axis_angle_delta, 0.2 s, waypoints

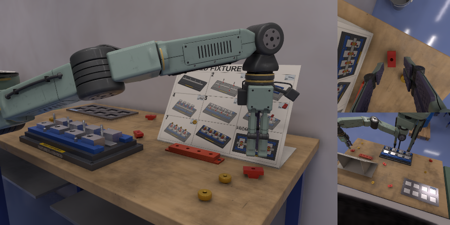R 707 -464 945, 0 0 -100, -76 -64 0, 42. Base. Camera 173 -818 1164, 59 77 -22, 79 -61 -2

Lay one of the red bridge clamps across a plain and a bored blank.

position: 0.0 0.0 -0.1
base: 0.0 0.0 0.0
